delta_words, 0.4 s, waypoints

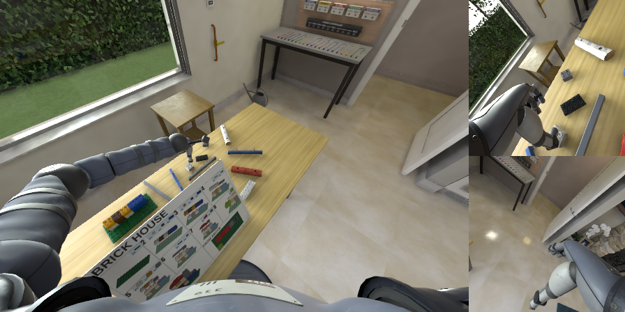R 698 210 351, 0 100 0, 72 0 69, 96, tips 15 -12 123, 21 106 124, 4 106 125, -13 107 122, -28 104 102. L -217 634 510, 0 100 0, 27 0 -96, 37, tips 16 -10 118, 15 -80 112, 6 -44 75, -10 -40 66, -21 -39 59. Base. Head 0 52. Camera 696, 0 78 62, 100 0 0

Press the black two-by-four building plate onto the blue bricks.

R right 0 L right 32 down 34 away 25 cw 1 close 10t499493491i500505495m500501499r500500499l500500500 B500500500
